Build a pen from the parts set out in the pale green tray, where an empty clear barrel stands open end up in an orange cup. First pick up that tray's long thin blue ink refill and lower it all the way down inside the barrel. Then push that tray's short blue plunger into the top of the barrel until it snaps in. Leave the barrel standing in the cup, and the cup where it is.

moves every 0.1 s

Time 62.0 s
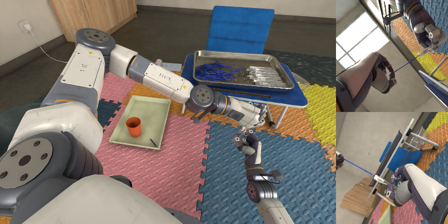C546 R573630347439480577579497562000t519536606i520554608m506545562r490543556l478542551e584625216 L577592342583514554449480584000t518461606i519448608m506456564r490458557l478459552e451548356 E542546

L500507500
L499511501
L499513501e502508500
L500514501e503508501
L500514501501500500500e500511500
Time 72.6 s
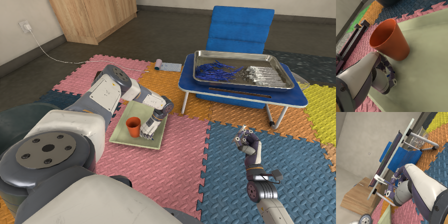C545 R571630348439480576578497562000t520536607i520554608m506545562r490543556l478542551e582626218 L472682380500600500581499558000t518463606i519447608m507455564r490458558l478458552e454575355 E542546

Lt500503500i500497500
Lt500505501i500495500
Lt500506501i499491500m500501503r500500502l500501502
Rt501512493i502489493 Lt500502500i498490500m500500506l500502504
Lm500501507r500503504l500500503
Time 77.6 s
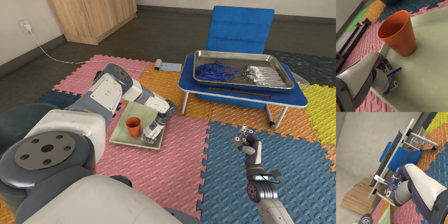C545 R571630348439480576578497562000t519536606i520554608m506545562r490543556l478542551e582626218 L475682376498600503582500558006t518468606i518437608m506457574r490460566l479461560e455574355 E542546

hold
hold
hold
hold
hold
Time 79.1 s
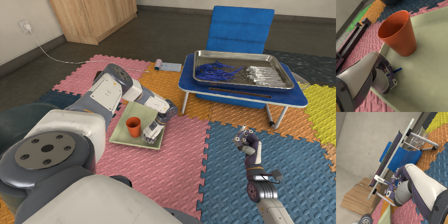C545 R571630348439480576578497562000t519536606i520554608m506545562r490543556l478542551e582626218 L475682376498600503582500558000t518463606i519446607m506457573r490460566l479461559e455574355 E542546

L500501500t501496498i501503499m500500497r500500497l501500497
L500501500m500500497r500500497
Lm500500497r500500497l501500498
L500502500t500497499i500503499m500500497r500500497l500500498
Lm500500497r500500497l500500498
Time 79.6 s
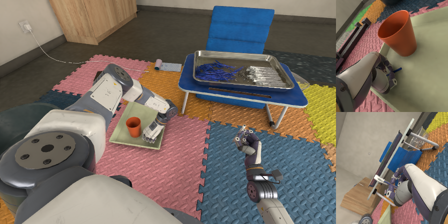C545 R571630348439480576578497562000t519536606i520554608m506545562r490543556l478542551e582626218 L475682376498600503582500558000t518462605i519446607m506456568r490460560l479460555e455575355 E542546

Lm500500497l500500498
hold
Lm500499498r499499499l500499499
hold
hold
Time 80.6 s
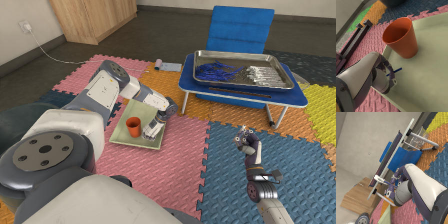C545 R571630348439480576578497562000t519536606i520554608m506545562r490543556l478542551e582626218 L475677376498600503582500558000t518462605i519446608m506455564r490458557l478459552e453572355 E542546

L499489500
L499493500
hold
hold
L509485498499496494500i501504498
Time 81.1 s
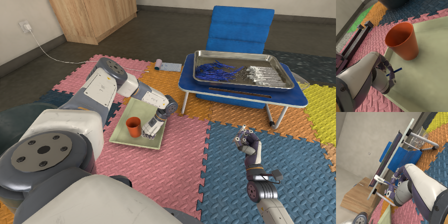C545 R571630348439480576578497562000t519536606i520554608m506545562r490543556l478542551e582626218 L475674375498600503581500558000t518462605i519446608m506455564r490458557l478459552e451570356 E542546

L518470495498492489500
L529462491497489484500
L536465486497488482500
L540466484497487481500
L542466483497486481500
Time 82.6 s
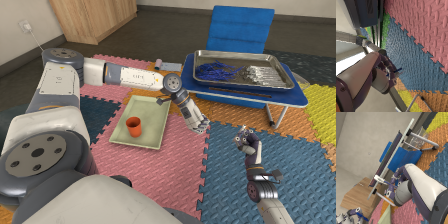C545 R571630348439480576578497562000t519536606i520554608m506545562r490543556l478542551e582626218 L539621352581555523496467594000t518462606i519447608m506455564r490458557l478459552e426559350 E542546

L544469481497485479500
L545469481497486479500t500498500i500504497
L545470481497486479500
L546470482498487480500
L544476485498487481500
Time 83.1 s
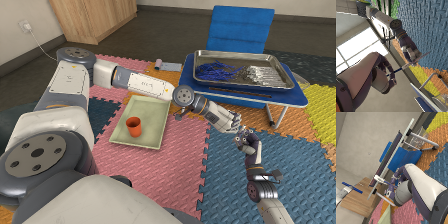C545 R571630348439480576578497562000t519536606i520554608m506545562r490543556l478542551e582626217 L563604344587526542463479590000t518462606i519447608m506455564r490458557l478459552e434560353 E542546

L540487491498488482500e535507509
L531502499498490485500e526528503
L521514506499493490500e515538498
L511512506e507527497
L504506502500499498500e502512498
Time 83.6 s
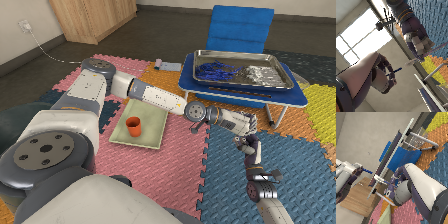C545 R571630348439480576578497562000t519536606i520554608m506545562r490543556l478542551e582626217 L574605345584512553448489585000t518462606i519447608m506455564r490458557l478459552e445569355 E542546

Le499501500
hold
hold
hold
L501501501499500503500
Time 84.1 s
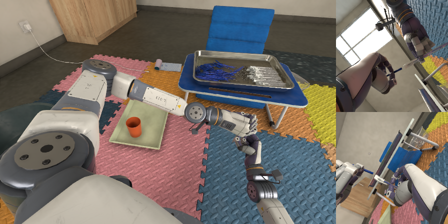C545 R571630348439480576578497562000t519536606i520554608m506545562r490543556l478542551e582626218 L574606345584512553448490585000t518462606i519447608m506455564r490458557l478459552e445569355 E542546

L501502502497499507500
L501502502496499508500
L500502501497499507500
L500502501498500504500
hold
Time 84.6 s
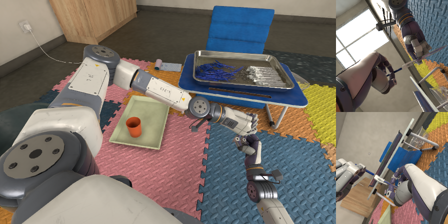C545 R571630348439480576578497562000t519536606i520554608m506545562r490543556l478542551e582626218 L574607345582522553449488585000t518462606i519447608m506455564r490458557l478459552e449560357 E542546

L499500501500500501500
hold
L500500499
hold
hold
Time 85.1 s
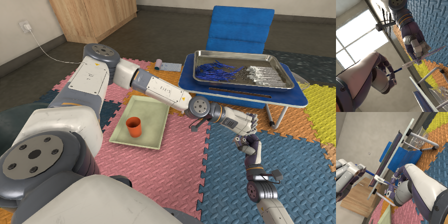C545 R571630348439480576578497562000t519536606i520554608m506545562r490543556l478542551e582626218 L574607345582523553449488585000t518462606i519447608m506455564r490458557l478459552e449559357 E542546

hold
L500501500
L500502500
L500503500
L500503500
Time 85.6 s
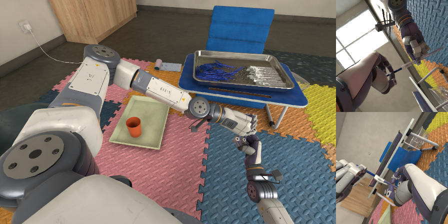C545 R571630348439480576578497562000t519536606i520554608m506545562r490543556l478542551e582626218 L574608345582523553449488585000t518462606i519447608m506455564r490458557l478459552e449560357 E542546

L500504500
L500504500499500500500
L500504500
L500504501
L500505501
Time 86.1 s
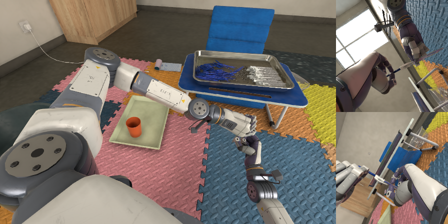C545 R571631348439480576578497562000t519536606i520554608m506545562r490543556l478542551e582626218 L574610345582524552449489585000t517462606i519447608m506455564r490458557l478459552e449562357 E542546

L500505500
L500505500
L500505500
L499505500
L500502500500500500500
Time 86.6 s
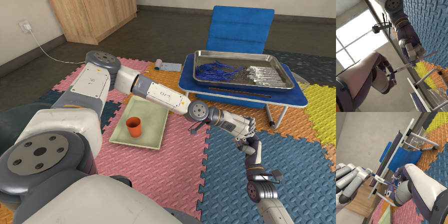C545 R571630348439479576578497562000t519536606i520554608m506545562r490543556l478542551e582626218 L574612345582524552449489585000t517462606i519447607m506455564r490458557l478459552e449564356 E542546

L500501500
hold
hold
Lt501498500i501502499
Lt499500500i500501500
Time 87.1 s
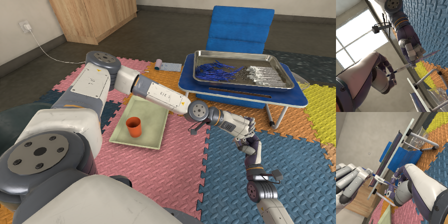C545 R571630348439480576578497562000t519536606i520554608m506545562r490543556l478542551e582626218 L574612345582524552449489585000t517462607i519447608m506455564r490458557l478459552e449564356 E542546

Lt500502500i500498500
Lt500505500i499496500
Lt500510500i498489500m500500502r500500502l500500502
Lt500507501m500501505r500500503l500501504
Lt500503500i499494500m500501506r500501504
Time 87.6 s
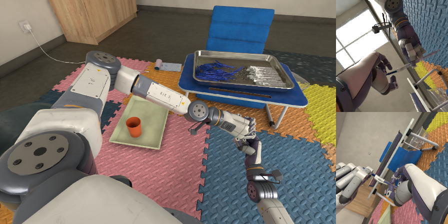C545 R571630348439480576578497562000t519536606i520554608m506545562r490543556l478542551e582626218 L574612345582524552449489585010t517471607i518436608m506456568r490458560l478459555e449564356 E542546

Lm500500506r500500504l501502503
Lm500500505r500500502l501501503
Lm500500502r500500502l501501503
L496499498m500500502r500500502l500500502
L488497493
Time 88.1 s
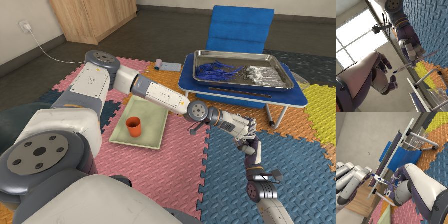C545 R571630348439480576578497562000t519536606i520554608m506545562r490543556l478542551e582626218 L573612345582524552449489585010t517471607i518436608m506457574r490458564l479461559e448564356 E542546

L481492488r500501501
L478488485r500501501
L478485485
L480485486r500501501
L486488490
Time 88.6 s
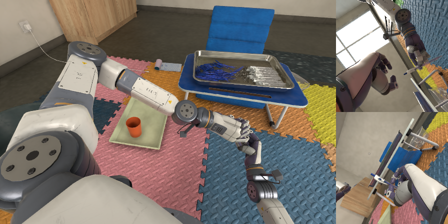C545 R571630348439480576578497562000t519536606i520554608m506545562r490543556l478542551e582626218 L563605338582524552449489585010t517471607i518436608m506457574r490460566l478461559e440557355 E542546

hold
L499499499
hold
hold
L500500500i500499500
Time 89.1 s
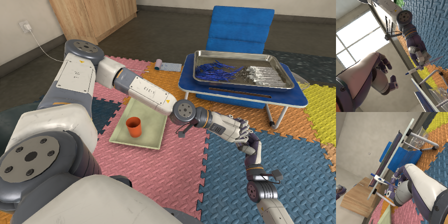C545 R571630348439480576578497562000t519536606i520554608m506545562r490543556l478542551e582626218 L562605337582524552449489585010t517471607i518435608m506457574r490460566l478461559e439556355 E542546

Lt513494502i500495503m500501504r500500501
Lt535478500i497465509m498491530r499500517l500501506
Lt545460489i501437499m497449551r496473548l497492530
Lt534448475i508435486m498404530r493421545l487457544
Lt507447467i508459481m500407497r494403514l480425523
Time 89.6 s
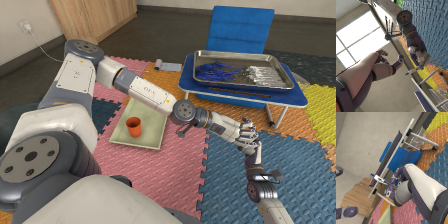C545 R571630348439480576578497562000t519536606i520554608m506545562r490543556l478542551e582626218 L562605337582524552449489585034t569424592i521366606m503384625r485408621l469437602e439556355 E542546

Lt489462474i508487490r496426483l482431497
Lt488482488i504495495m501482487l495459481
Lt493495498i503497497m500493494r500490491l501489492
L500498500499500501500t497499502m500495496r500497496l502495494
R500500499498499499500 L501491501493500504500m500496496
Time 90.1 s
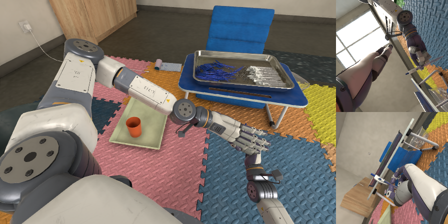C545 R571630348439480576578497562000t519536606i520554608m506545562r490543556l478542551e582626218 L562604337582525552449489585030t557397575i527356597m504348603r483356599l460379587e439555355 E542546

R499500498496497498500 L503487502485500508500l500497497
R499500498496497497500e514492498 L508497504479500512500t499500499r500499499
R500501499497497498500 L513513506476500514500t500500499
R500501500498498499500 L514520506474500514500
L514519505474499514500
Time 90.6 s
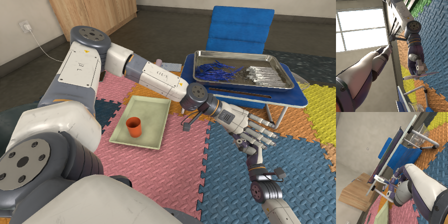C546 R572630346435486575576498565000t519536606i520554608m506545562r490543556l478542551e589623215 L568607337574556537449509586030t555396574i527356597m504346602r482355597l460377585e448547355 E542546

L512516504474500514500
L512513504474500515500
L511512504474500515500e526501502
L512510504475500514500e528503501
L512511504475499514500e530504500
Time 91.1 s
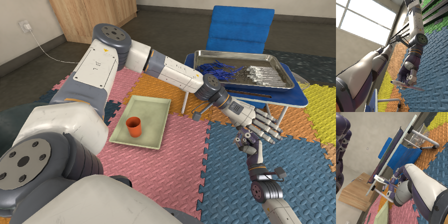C545 R570631348435486575576498566000t519536606i520554608m506545562r490543556l478542551e587624217 L572616339553585501443535574030t555396574i527356597m504346602r482355597l460377585e460547358 E542546

Re500499499 L512510503475499514500e532506499
L511516503477500513500
L508525503480500511500
L505530502485500508500
L502528501491500505500
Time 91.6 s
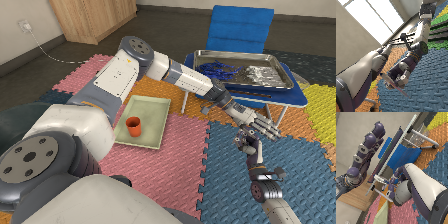C545 R570631348435486575576498566000t519536606i520554608m506545562r490543556l478542551e587624217 L575627340536588471434547559030t555396574i527356597m504346602r482355597l460377585e474555357 E542546

L500517500496500502500
L500507500
hold
hold
hold
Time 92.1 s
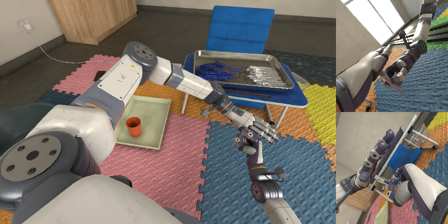C545 R570631348435486575576498566000t519536606i520554608m506545562r490543556l478542551e587624217 L575630339535588469434547558030t555396574i527356597m504346602r482355597l460377585e476558356 E542546

hold
hold
hold
hold
hold
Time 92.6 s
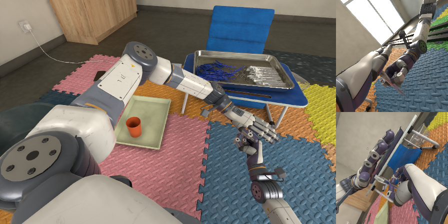C545 R570631348435486575576498566000t519536606i520554608m506545562r490543556l478542551e587624217 L575630339536588469434547558030t555396574i527356597m504346602r482355597l460377585e476558356 E542546

hold
hold
hold
hold
hold
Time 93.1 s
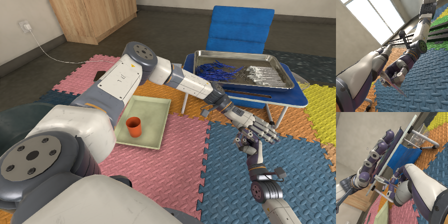C545 R570631348435486575576498566000t519536606i520554608m506545562r490543556l478542551e587624217 L575630339536588469434547558030t555396574i527356597m504346602r482355597l460377585e476558356 E542546

hold
hold
hold
hold
hold
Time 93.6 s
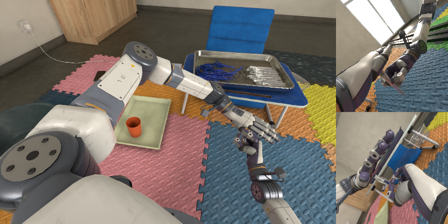C545 R570631348435486575576498566000t519536606i520554608m506545562r490543556l478542551e587624217 L575630339536588469434547558030t555396574i527356597m504346602r482355597l460377585e476558356 E542546

hold
hold
hold
hold
hold
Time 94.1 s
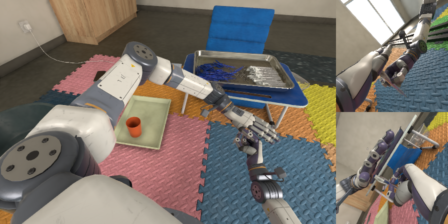C545 R570631348435486575576498566000t519536606i520554608m506545562r490543556l478542551e587624217 L575630339536588469434547558030t555396574i527356597m504346602r482355597l460377585e476558356 E542546

hold
hold
hold
hold
hold
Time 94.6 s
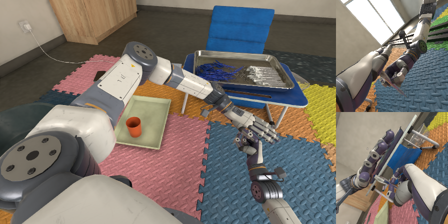C545 R570631348435486575576498566000t519536606i520554608m506545562r490543556l478542551e587624217 L575630339536588469434547558030t555396574i527356597m504346602r482355597l460377585e476558356 E542546

hold
hold
L500502500
L500504500
L500505500
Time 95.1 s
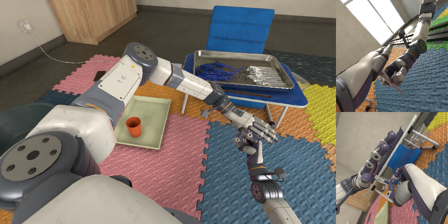C545 R570631348435486575576498566000t519536606i520554608m506545562r490543556l478542551e587624217 L575631339535588469434547558030t555396574i527356597m504346602r482355597l460377585e476559356 E542546

L500505500
L500505500
L500506500
L500506500
L500506500
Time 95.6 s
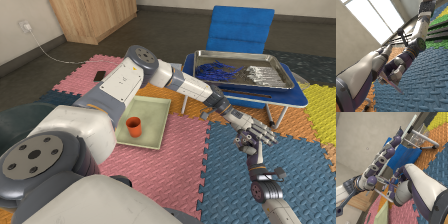C545 R570631348435486575576498566000t519536606i520554608m506545562r490543556l478542551e587624217 L575633339535588469434547558030t555396574i527356597m504346602r482355597l460377585e477561356 E542546

L500506500
L500506500
L499507500
L499507500
L499508500
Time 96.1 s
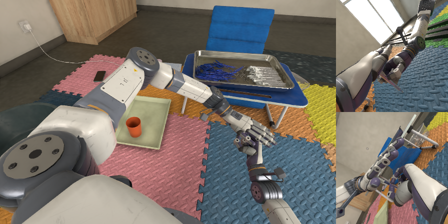C545 R570632347435486575576498566000t517536606i520554608m506545562r490543556l478542551e587624217 L575635340536588469434547559030t555396574i527356597m504346602r482355597l460377585e477562356 E542546

R500497500 L499509500
L499510500
L499510500
L500510499
L499510499
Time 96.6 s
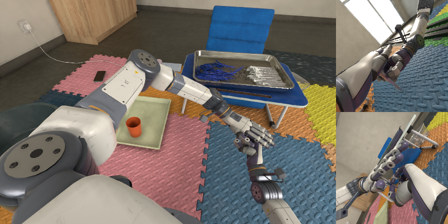C545 R570632347435486575576499565000t516536606i520554608m506545562r490543556l478542551e587624217 L576638340535588470434547559030t555396574i527356597m504346602r482355597l460377585e478563355 E542546

R500500500 L500499500500500500500
L499498500
hold
hold
hold
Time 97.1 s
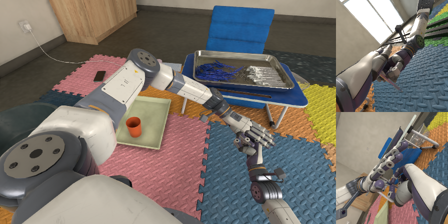C545 R570631347435486575576498566000t516536606i520554608m506545562r490543556l478542551e587624217 L575637340535589470434546559030t555396574i527356597m504346602r482355597l460377585e478563355 E542546

hold
hold
hold
hold
hold
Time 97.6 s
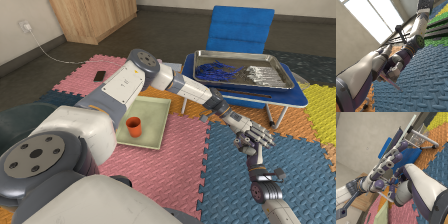C545 R570632347435486575576498566000t516536606i520554608m506545562r490543556l478542551e587624217 L575637340535589470434546559030t555396574i527356597m504346602r482355597l460377585e478563355 E542546

hold
hold
hold
hold
hold
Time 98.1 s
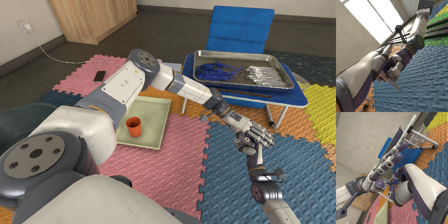C545 R570632347435486575576498566000t517536606i520554608m506545562r490543556l478542551e587624217 L575637340535589470434546559030t555396574i527356597m504346602r482355597l460377585e478563355 E542546

hold
hold
Rt505511494
Rt505508496i501491494
Rt504504498i500495496
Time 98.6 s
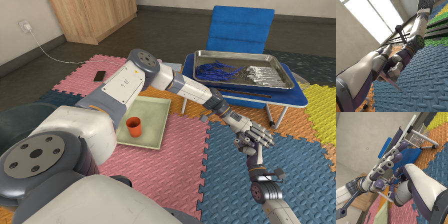C545 R570632347435486575576498566000t517536606i520554608m506545562r490543556l478542551e587624217 L575637340535589470434546559030t555396574i527356597m504346602r482355597l460377585e478563355 E542546

hold
Rt503505498
Rt503506498i501495497
Rt503507497i501494496
Ri501494497
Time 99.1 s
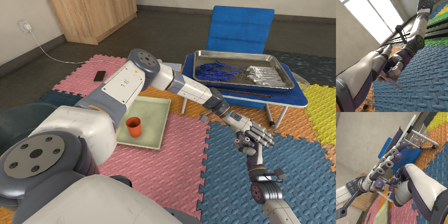C545 R570632347435486575576498566000t517536606i519554608m506545562r490543556l478542551e587624217 L575637340535589470434546559030t555396574i527356597m504346602r482355597l460377585e478563355 E542546

Rt503505498i501495497
Rt503506497i501494496
Rt503505498i501495497
L499497499
L499488499500499498500
Rt503506498i501494497 L499478499501498495500
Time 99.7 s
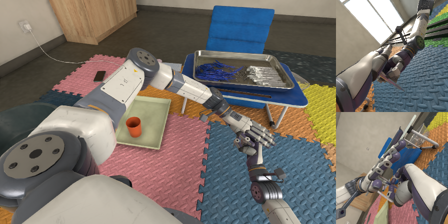C545 R570631347435486575576498565000t518536606i519554608m506545562r490543556l478542551e587624217 L575636339535589470434547559030t555396574i527356597m504346602r482355597l460377585e477562356 E542546

Rt502505498i501495497 L497470499503497492500
L494472498504496489500
L489485497505494486500
R500501500498500503500 L485500495506494484500
R501503500496500509500 L483509495506494484500
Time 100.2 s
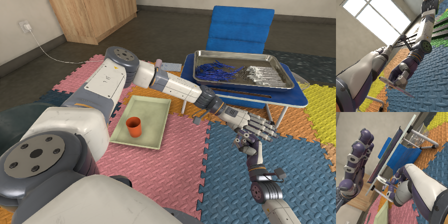C545 R570632347435486575576499566000t519535606i519554608m506545562r490543556l478542551e587624217 L573625339553582479439554557030t555396574i527356597m504346602r482355597l460377585e461563357 E542546

R502505500493499515500 L482513495506494484500
R503507501491499519500 L482515495507493484500
R503507501490499521500 L483514495507493483500
R502507501490499522500 L484514496507494483500
R502507500490499522500 L485514496507494484500
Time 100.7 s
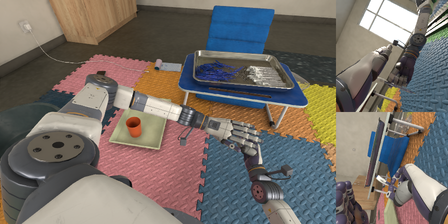C545 R572634348440476577569534564000t519535606i519554608m506545562r490543556l478542551e587624215 L564632337578563496450564558030t555396574i527356597m504346602r482355597l460377585e442582351 E542546

R502507500490500522500 L486514495507494484500
R503507500490500522500 L486514495507493483500
R502506501490499522500 L485514496507493483500
R503506501490499522500 L486514496507493484500
R502506500490499523500t500506497 L486514495507494484500
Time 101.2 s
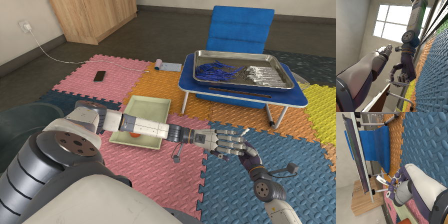C545 R574637348451469581548568556000t519535606i519554608m506545562r490543556l478542551e585625214 L557637335592538513463570561030t555396574i527356597m504346602r482355597l460377585e432599339 E542546

R502507500490499522500 L486515496507494484500e495523480
R503506500490499522500 L485515496507494484500
R503506501490499521500 L485516496507493484500
R502505501490499520500 L485516495507493484500
R502505501492499518500 L486515495506493484500
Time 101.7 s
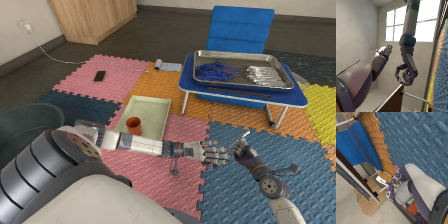C545 R575640349462466586517589542000t519536606i519554608m506545562r490543556l478542551e585626215 L550644334596509526476571566030t555396574i527356597m504346602r482355597l460377585e431611328 E542546

R502504500493500514500 L488514496506494485500
R501503500495500510500 L493511498506495487500
L502507502505495489500
L510503505504496491500
L515500507503497493500
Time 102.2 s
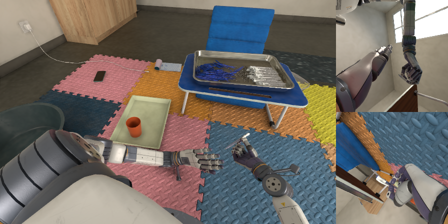C545 R576642349467467589502593535000t519536606i519554608m506545562r490543556l478542551e585625216 L548648334593485534485569571030t555396574i527356597m504346602r482355597l460377585e438620320 E542546

L513498506502498495500
L507499503501499497500
L503500501
hold
hold
